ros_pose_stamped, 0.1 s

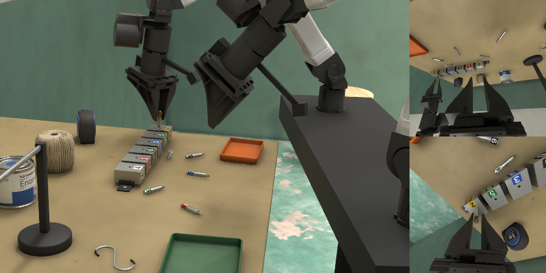R 473 -196 61, 12 -13 -98, 77 64 1, 18. L 359 97 144, 59 -23 -77, 36 93 0, 23. Camera 418 1121 461, -4 -95 -32, -100 2 4
right_pose: {position: {x: 0.4728, y: -0.1963, z: 0.0609}, orientation: {x: 0.422, y: 0.902, z: -0.035, w: 0.084}}
right_gripper: {position: 0.0176}
left_pose: {position: {x: 0.3590, y: 0.0969, z: 0.1436}, orientation: {x: 0.170, y: 0.926, z: -0.061, w: 0.332}}
left_gripper: {position: 0.0233}

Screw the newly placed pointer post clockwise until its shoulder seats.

right_pose: {position: {x: 0.4703, y: -0.1970, z: 0.0610}, orientation: {x: 0.212, y: 0.973, z: -0.020, w: 0.087}}
left_pose: {position: {x: 0.3591, y: 0.0969, z: 0.1435}, orientation: {x: 0.170, y: 0.926, z: -0.060, w: 0.331}}
